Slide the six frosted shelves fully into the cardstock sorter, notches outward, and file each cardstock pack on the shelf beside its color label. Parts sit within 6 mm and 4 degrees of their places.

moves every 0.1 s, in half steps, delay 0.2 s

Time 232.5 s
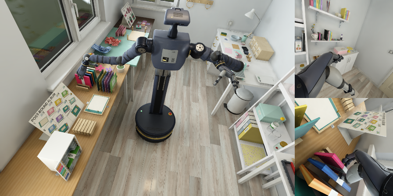C547 R356782570464588531478524406020t515529624i524564625m506564625r490540566l478539560e454736582 L634670440472558423414520546096t515512623i521394624m504394625r487393622l472396602e690686517

hold
Rt500505500i500495500m500495500
Rt500499500i499500500m500495500
Rm500495500
Rt500505499i499497499m500499499
Rt501514496i499493498m500497498r500501498l501501498
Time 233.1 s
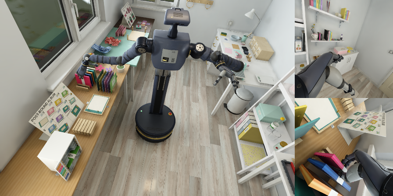C547 R356782570464588531478524406014t515531625i524561626m506558626r490540566l478539560e454736582 L634670440472558423414520546096t515512623i521394624m504394625r487393622l472396602e691686517

Rt502521493i499490497m500495496r500500497
R500490500t502520493i499490497m499492496l501500497
R502476500r500500497l500500497
R500458500t501518494r500500497e496498501
R500444500r500500497l500500498
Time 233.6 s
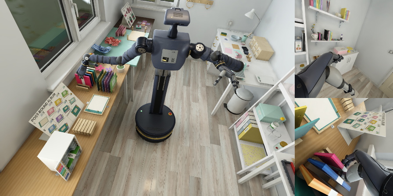C547 R356780570464588531478524405010t516534624i524560626m506558625r490540563l479539556e454736583 L634670440472558423414520546096t515512623i521394624m504394625r487393622l472396602e690686517

R500444500i498489496r500500497l501501498
R502456502
R502472502r500501497l500501498
R500486500
hold
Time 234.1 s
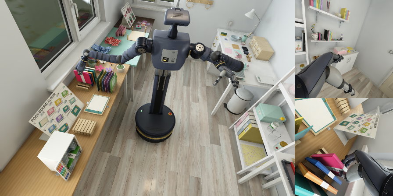C547 R356769570464588531478524405010t515535624i524559625m506559625r491540559l479540553e452734584 L634670440472558423414520546096t515512623i521394624m504394625r487393622l472396602e690686517

Rt502517494m500491496r499501499l500501498
hold
R503488493500498502500
R504468487501494504500r500501499
R509452474504488509500
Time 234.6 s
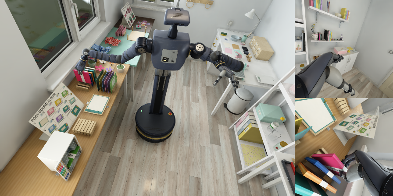C547 R356768570463588531478524405010t515535624i524559625m506559625r490542557l478542551e452734584 L634670440472558423414520546096t515512623i521394624m504394625r487393622l472396602e690686517

R516444458507480515500
R526446446509474517500
R534454443512472518500
R538466442512470518500
R540476441514470518500
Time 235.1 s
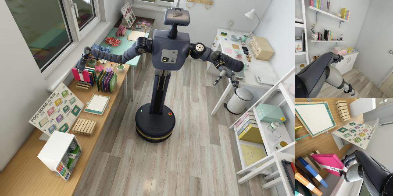C547 R360756560449581528491528404010t515535624i524559625m506559625r490542556l478542551e454735586 L634670440472558423414520546096t515512623i521394624m504394625r487393622l472396602e690686517

R543484439513470516500
R549492440515470515500e525514503
R553498439517470515500
R557504438519472515500
R562510439519472515500
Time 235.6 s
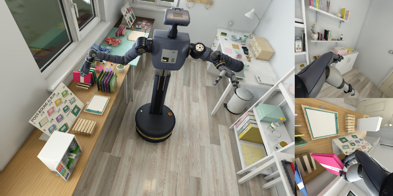C547 R372751542428566521514543411010t515535624i524559625m506559625r490542556l478542551e462739588 L634670440472558423414520546096t515512623i521394624m504394625r487393622l472396602e690686517

R566516438519474517500
R567520436521474516500
R569524436523474516500e520512500
R571528435523476516500
R575530435523478516500
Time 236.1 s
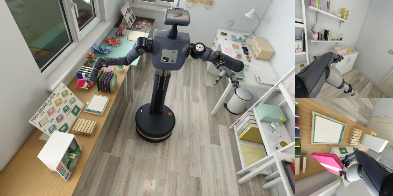C547 R387754526416553514525560424010t515534624i524559625m506558625r490542556l478542551e466741590 L634670440472558423414520546096t515512623i521394624m504394625r487393622l472396602e690686517

R577530434524478518500
R577532434524478518500
R577532434524480520500e508518470
R577532434524482520500e509522460
R579532432525482522500e507522454
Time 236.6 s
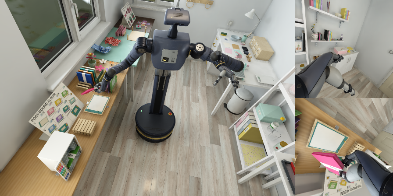C547 R409763506406534505527581448010t516534624i524559625m506558625r490542556l478542551e470745585 L634670440472558423414520546096t515512623i521394624m504394625r487393622l472396602e690686517

R579532432525482522500e506522448
R577530432523482524500e511522441
R577528432523482524500
R576526430523482524500
R574524431521484524500
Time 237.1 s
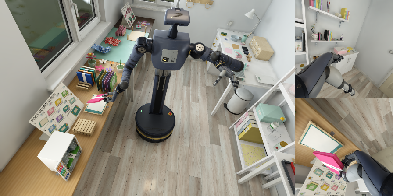C547 R428770489401516496516594469010t516534624i524560625m506558625r490542556l478542551e472750574 L634670440472558423414520546096t515512623i521394624m504394625r487393622l472396602e690686517

R572520431521484526500
R570518431521482526500
R570514429519482527500
R568512430519482527500i497488496m500493497r500501500
R564508431517484527500
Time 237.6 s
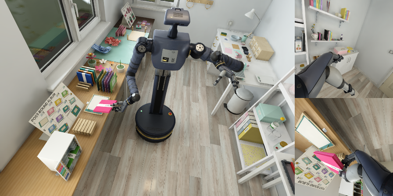C547 R449776468402492479494599492010t516534624i524560625m506558625r490542556l478542551e479755551 L634670440472558423414520546096t515512623i521394624m504394625r487393622l472396602e690686517

R557502436515484526500
R547498446514486520500
R533498461511488516500
R520498476506492511500
Rt499518494
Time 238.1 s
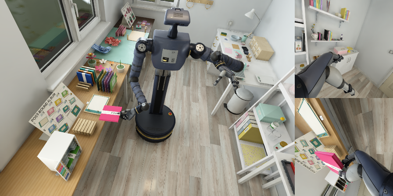C547 R463776452409477466475597503010t517534624i523560626m507558625r490543556l478542551e486755538 L634671440472558423414520546096t515512623i521394624m504394625r487393622l472396602e690686517

R502498500
hold
hold
R500500500 B502500500
B509500500
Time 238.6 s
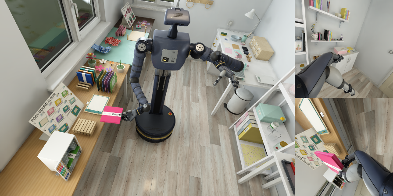C547 R464776450411475463472596504010t516533625i523559625m507558625r490543556l478542551e487754535 L634670440472558423414520546096t515512623i521394624m504394625r487393622l472396602e690686517

B520500499
B531500498
B540500497
B548500496
R500500498500502502500 B555500496
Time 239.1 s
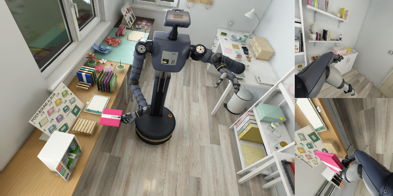C547 R463776438410475463472596504010t516533625i523559625m507558625r490543556l478542551e486754523 L633670428472558423414520546096t515512623i521394624m504394625r487393622l472396602e690686505

B561500495
B565500495
B568499495
B569499495
Rt498518493i499489496m499494497 B568500497
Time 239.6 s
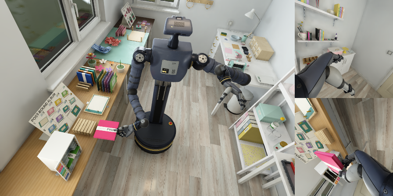C547 R460776410410475465472596504010t516533625i523559625m507558625r490543556l478542551e484754498 L629670398471558424414520548096t515512623i521394624m504394625r487393622l472396602e687686478

B565500498
B560500496
B554500496
B548500497
B540500497
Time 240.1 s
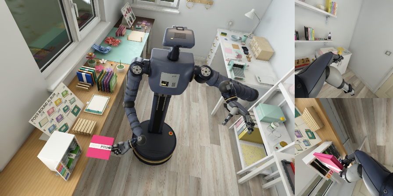C547 R454776374409475467472596505010t514533624i524559625m506558625r490543556l478542551e480754458 L623671358470558424415520549096t515512623i521394624m504394625r487393622l472396602e683686434

B530500497
B519500499
B509500500
hold
Rt501518494m500494498
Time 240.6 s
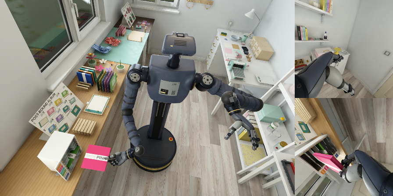C547 R452776361409475467472596505010t514533624i524559625m506558624r490543556l478542551e479754445 L621671343469558425416520550096t515512623i521394624m504394625r487393622l472396602e681686420

hold
hold
hold
hold
hold
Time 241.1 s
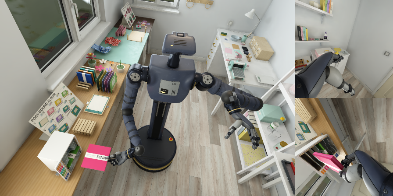C547 R452776361409475467472596505010t515533624i524559625m507558625r490543556l478542551e479754445 L621671344469558424416520550096t515512623i521394624m504394625r487393622l472396602e681686419

R482496503498500500500
R464498503496502501500
R450498504494504501500
R446498504494504501500
R446496504494502501500
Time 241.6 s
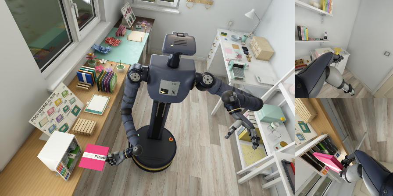C547 R447776361409474469472596503010t515533624i524559625m507558625r490543556l478542551e477754445 L621670344469558424416520550096t515512623i521394624m504394625r487393622l472396602e681686419

R446496506494502501500
R448496506496504501500
R454496503496502501500
R468496502496502501500
R482498501
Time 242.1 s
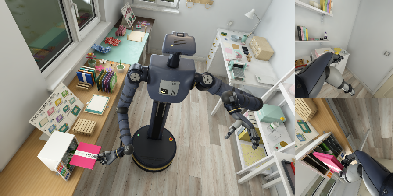C547 R433775363408473473472596500010t515533624i524559625m507558625r490543556l478542551e470753448 L621670344469558424416520550096t515512623i521394624m504394625r487393622l472396602e681686419

R488498502t502519494
R492498502
R496498503
hold
hold
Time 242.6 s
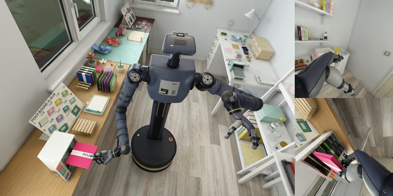C547 R429775363407473474472596498010t515533625i524559625m507558625r490543556l478542551e467752448 L621670344469558424416520550096t515512623i521394624m504394625r487393622l472396602e681686419

hold
R498498500
R494498503502500502500
R491496506503500504500
R489496504
R488498502
